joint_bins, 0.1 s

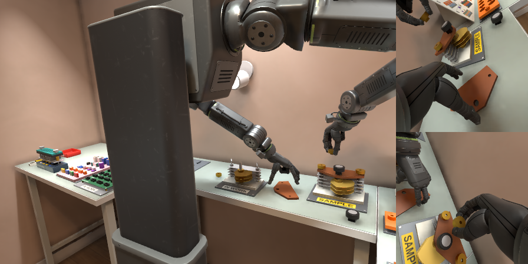R joints 37 80 -71 110 66 -26 5, 431 -329 163, 0 0 -100, 85 53 0, 19, tips 13 23 104, 20 55 105, 6 55 105, -9 36 47, -18 35 43. L joints 60 -4 -118 69 36 -26 47, 398 -174 38, 0 -1 -100, -43 90 0, 81, tips 12 10 103, 20 -88 105, 5 -89 106, -8 -34 55, -18 -33 50. Torso joints 881. Base. Camera -468 -364 425, 83 53 -20, 52 -85 -8

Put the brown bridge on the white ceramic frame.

128 128 128 128 128 128 128 13 128 128 128 128 128 128 128 128 128 128 128 128 128 128 128 125 127 130 123 129 130 123 255 128 128 128 128 128 128 128 128 128 128 128 128 128 128 128 128 128 128 128
